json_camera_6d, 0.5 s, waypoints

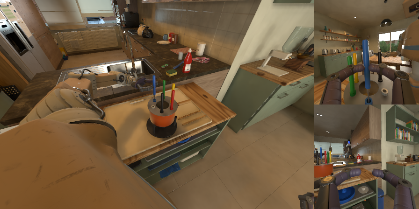R 420 232 288, 5 -83 55, 100 7 1, 23, tips 0 -20 130, 0 19 130. L -12 -93 560, 80 27 -54, -59 55 -59, 7, tips 0 12 130, 0 -12 131. Base. Head 50 42. Camera 591, 0 -74 -67
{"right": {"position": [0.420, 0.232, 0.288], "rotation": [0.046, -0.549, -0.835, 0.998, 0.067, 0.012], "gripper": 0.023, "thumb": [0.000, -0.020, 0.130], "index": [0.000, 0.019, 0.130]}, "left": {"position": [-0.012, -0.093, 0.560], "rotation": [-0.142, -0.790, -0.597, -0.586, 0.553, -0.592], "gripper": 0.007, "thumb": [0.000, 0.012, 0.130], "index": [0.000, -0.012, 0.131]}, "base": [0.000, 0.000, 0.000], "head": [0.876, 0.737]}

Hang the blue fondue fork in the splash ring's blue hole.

{"right": {"position": [0.420, 0.232, 0.288], "rotation": [0.047, -0.547, -0.835, 0.998, 0.067, 0.012], "gripper": 0.023, "thumb": [0.000, -0.020, 0.130], "index": [0.000, 0.019, 0.130]}, "left": {"position": [-0.012, -0.066, 0.584], "rotation": [-0.140, -0.789, -0.598, -0.586, 0.553, -0.592], "gripper": 0.000, "thumb": [0.000, 0.004, 0.125], "index": [0.000, -0.001, 0.124]}, "base": [0.000, 0.000, 0.000], "head": [0.873, 0.737]}
